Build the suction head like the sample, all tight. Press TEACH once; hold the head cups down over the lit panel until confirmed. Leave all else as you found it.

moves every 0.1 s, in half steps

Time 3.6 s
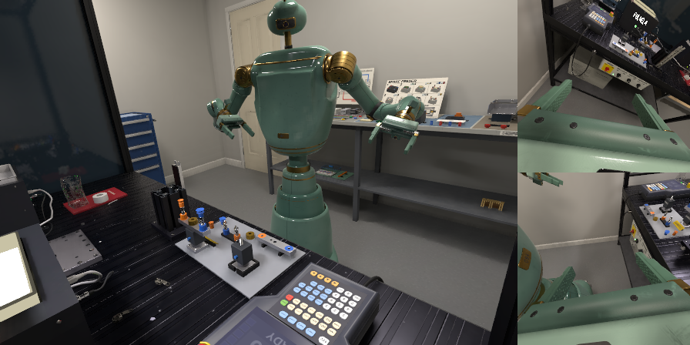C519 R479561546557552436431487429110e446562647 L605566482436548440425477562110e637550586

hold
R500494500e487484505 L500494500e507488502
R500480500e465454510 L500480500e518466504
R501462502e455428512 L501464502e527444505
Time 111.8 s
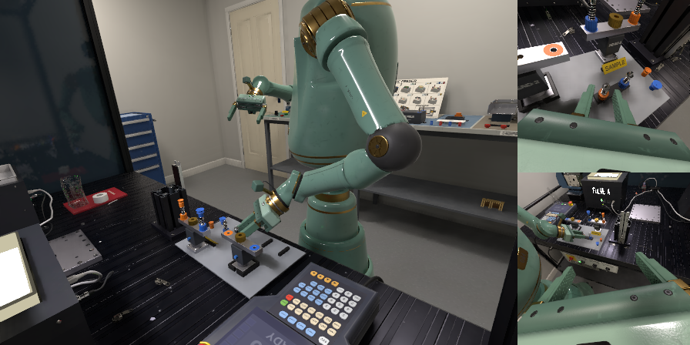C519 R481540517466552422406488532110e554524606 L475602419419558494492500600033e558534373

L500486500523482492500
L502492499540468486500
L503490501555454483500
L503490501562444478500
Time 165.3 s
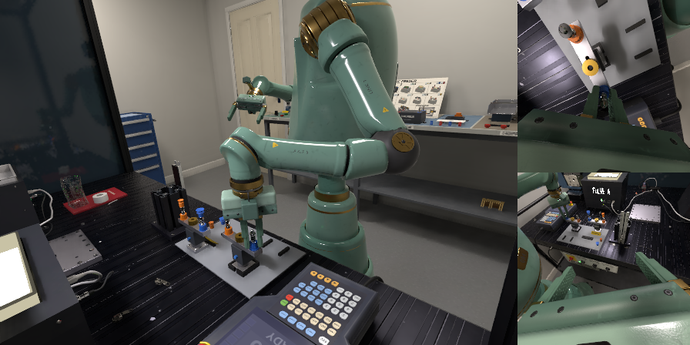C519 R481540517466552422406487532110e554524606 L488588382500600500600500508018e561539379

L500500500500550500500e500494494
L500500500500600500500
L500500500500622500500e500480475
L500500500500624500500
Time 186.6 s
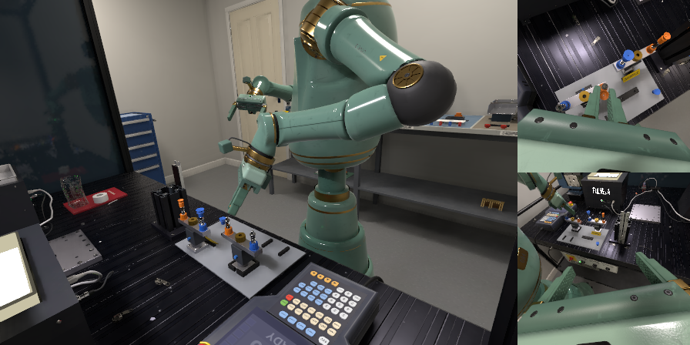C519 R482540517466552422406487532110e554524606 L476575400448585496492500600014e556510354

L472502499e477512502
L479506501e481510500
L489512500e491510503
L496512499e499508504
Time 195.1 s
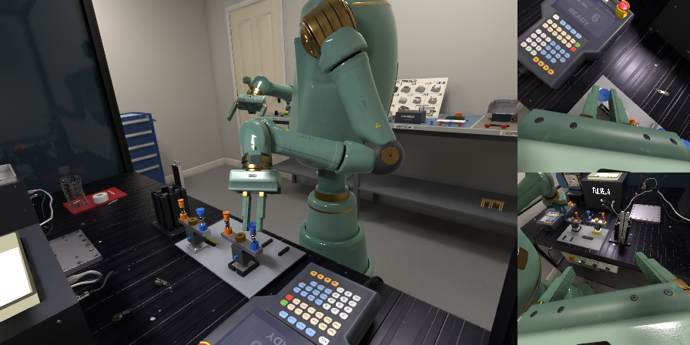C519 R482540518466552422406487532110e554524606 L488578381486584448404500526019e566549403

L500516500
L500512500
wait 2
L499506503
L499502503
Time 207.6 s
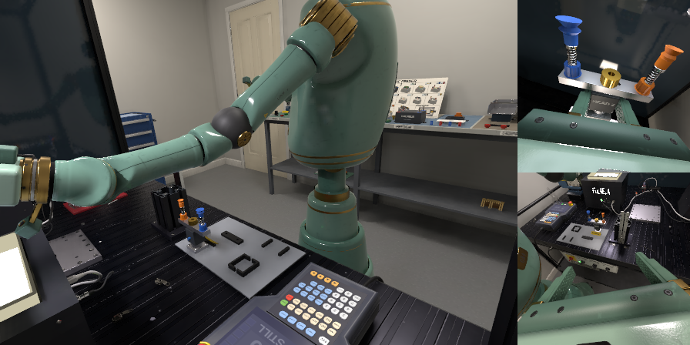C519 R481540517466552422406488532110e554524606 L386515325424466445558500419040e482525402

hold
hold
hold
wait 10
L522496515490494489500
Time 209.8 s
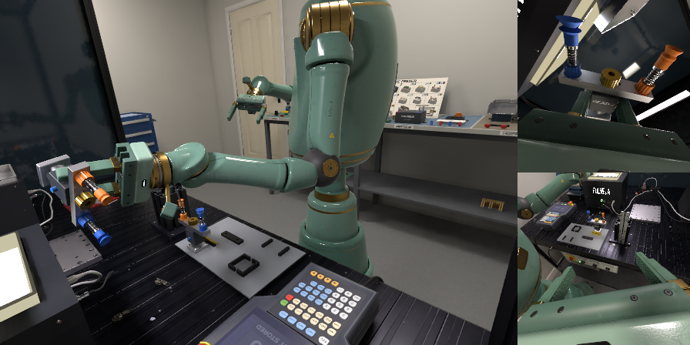C519 R481540517466552422406488532110e554524606 L419532348423488438541416464040e530552401

L592572563443490429500
L592574563442492427500
L592576561442496427500
L592578561444498426500
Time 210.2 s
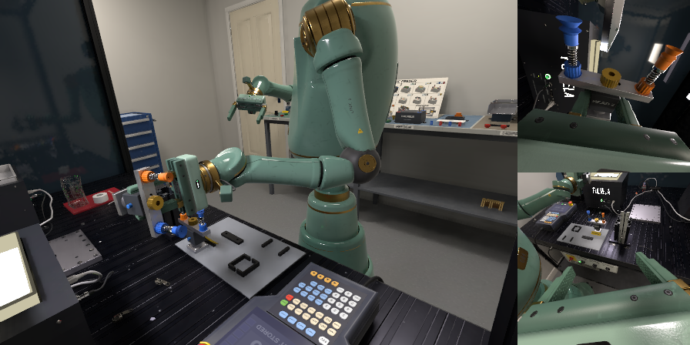C519 R481540517466552422406488532110e554524606 L441549363424504435487401509040e552551400

L589580560444500426500
L589582560444504425500e571478496
L589586560445508424500e564476494
L588588558447512423500e556476497
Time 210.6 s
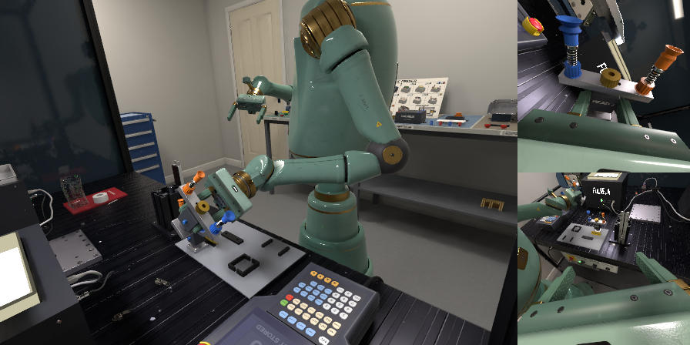C519 R481540517466552422406488532110e554524606 L459567376428518433442432544040e568547400

L586588557450514424500e545480501
L583590555451516426500
L576590552454518429500
L556576538463516443500
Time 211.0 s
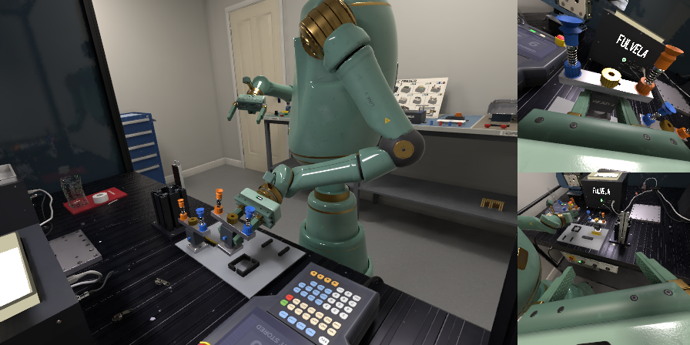C519 R481540517466552422406488532110e554524606 L473583386432530433427479565040e576543401

L535556521476512462500
L518530509489506481500
L507510502
L502500499499500498500
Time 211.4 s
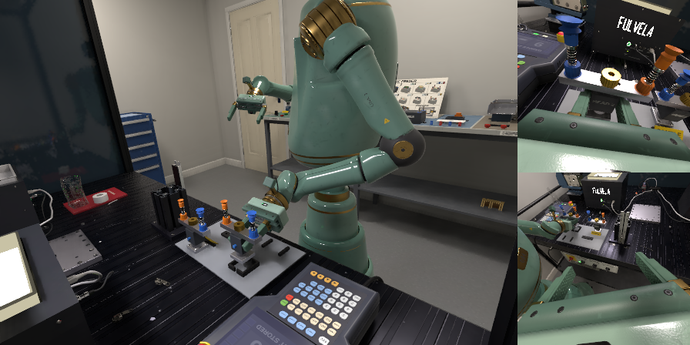C519 R481540517466552422406487532110e554524606 L478591389434534433429499570040e576543401

L500498500
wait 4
L500500500
hold
hold
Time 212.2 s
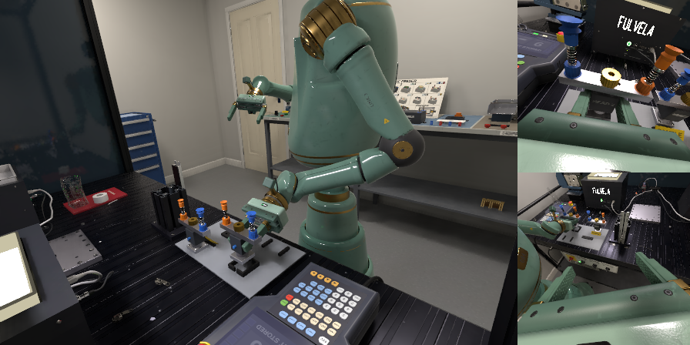C519 R481540517466552422406488532110e554524606 L478591389434534433429499570040e576544401

hold
L500498500500500494500
L498498501499500485500
L494498502498502477500
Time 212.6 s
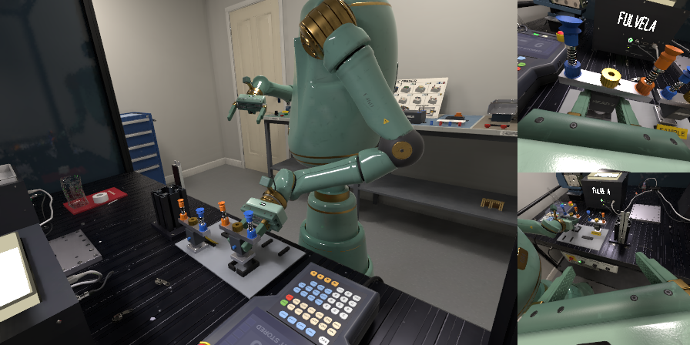C519 R481540517466552422406487532110e554524606 L478591389437539433429505570040e576544401

L492500503500504475500
L494508502501502478500
L498516501500500487500
L500520500500500494500
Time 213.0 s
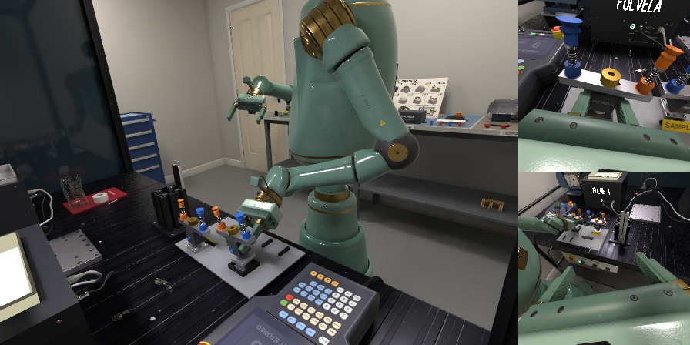C519 R481540517466552422406488532110e554524606 L476594389441547434431514571040e573545401

L502516499
L502508499
hold
hold
L496498501499500503500
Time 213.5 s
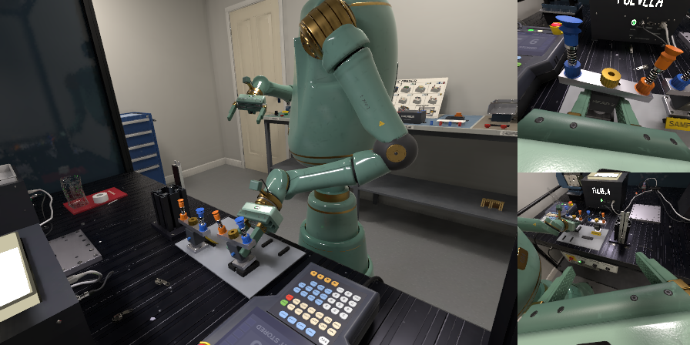C519 R481540517466552422406488532110e554524606 L476596389442547434431514571040e573545401

L494500502499500504500
L496500501501500508500
L500500500500500513500
L502502499500500519500
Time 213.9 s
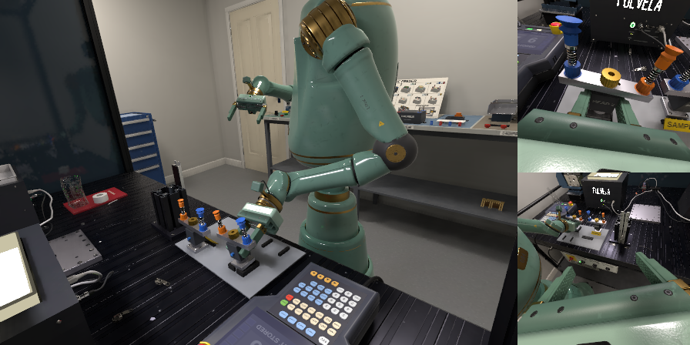C519 R482540517466552422406487532110e554524606 L476596389439544434431511571040e573545401

L504504501499500522500
L504504499498500520500
L504504499500500517500
L504504499500500511500
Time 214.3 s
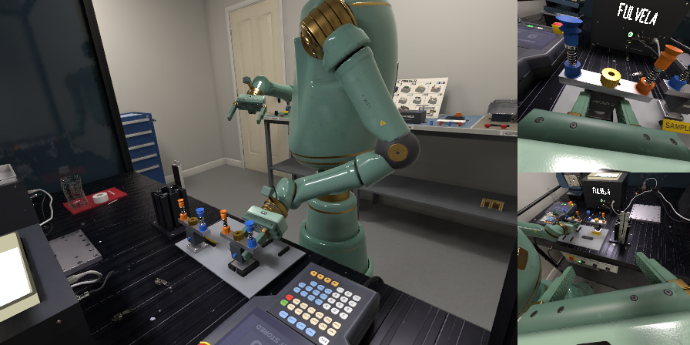C519 R482540517466552422406487532110e554524606 L477597389434536434430501571040e574545401

L504506499500500506500
hold
hold
hold
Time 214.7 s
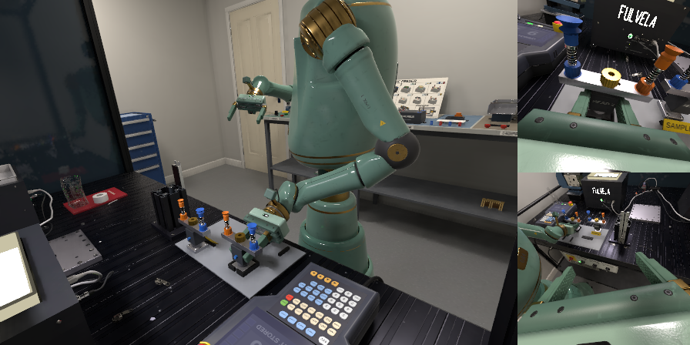C519 R481540517466552422406488532110e554524606 L478598389433534434430499571040e574545402

L500500500500500500526
hold
hold
hold
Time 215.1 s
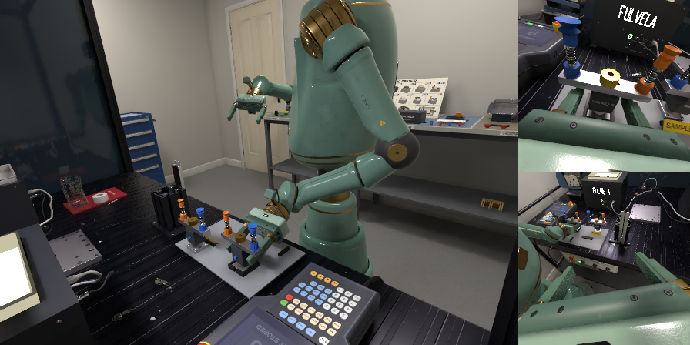C519 R481540517466552422406487532110e554524606 L478598389433534434430499571066e574545402

L513494512
L535482534
L549474548502502495500
L549470548511504488500
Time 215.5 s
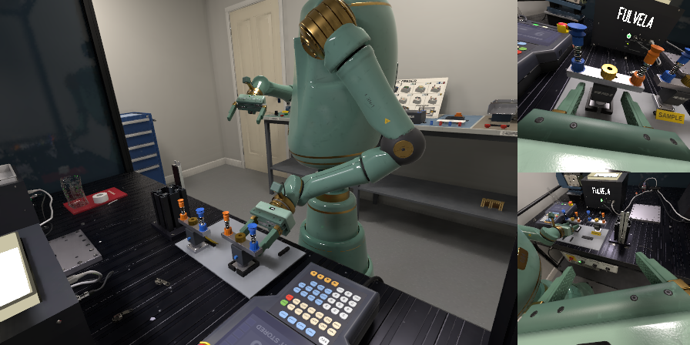C519 R481540517466552422406488532110e554524606 L484595395433536435430500572066e579543404

L546460547518506479500
L551446554524510472500e554456490
L548442553523510475500e549456489
L537450540519508481500
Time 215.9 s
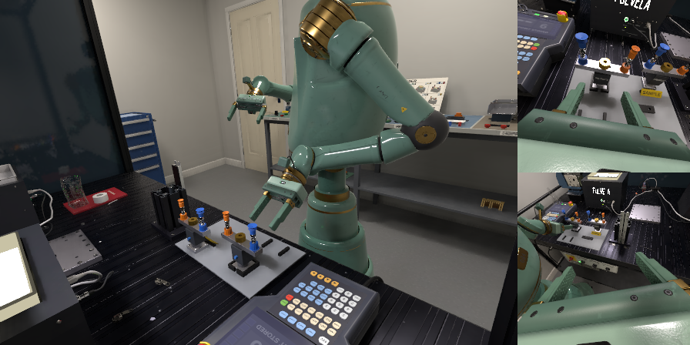C519 R481540517466552422406487532110e554524606 L494585405437556446435500576066e590534403

L521468524511504488500
L510486509504502494500
hold
L499500498
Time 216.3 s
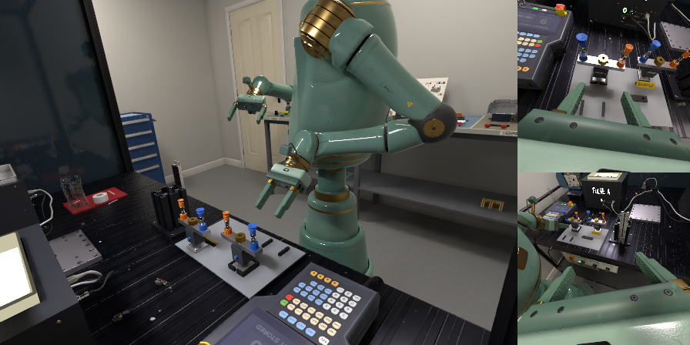C519 R481540517466552422406488532110e554524606 L497581408439562450436500577066e593532403

hold
hold
hold
hold
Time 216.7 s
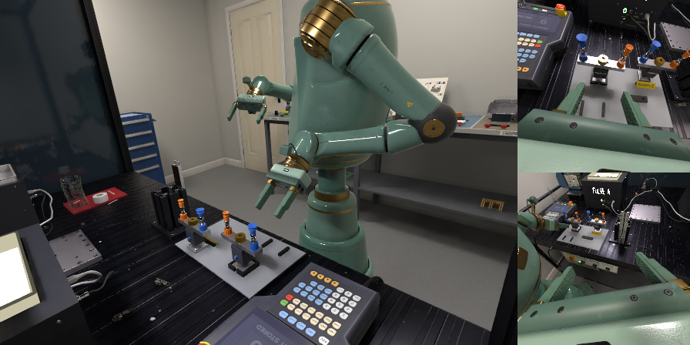C519 R481540517466552422406487532110e554524606 L497581408439562450436500577066e593532403

hold
hold
hold
hold
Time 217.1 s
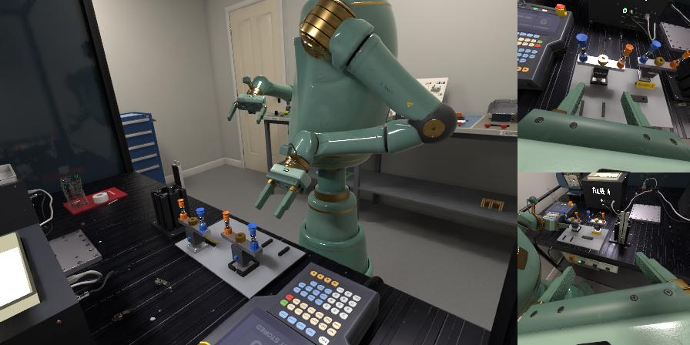C519 R481540517466552422406487532110e554524606 L497581408439562450436500577066e593532403

done
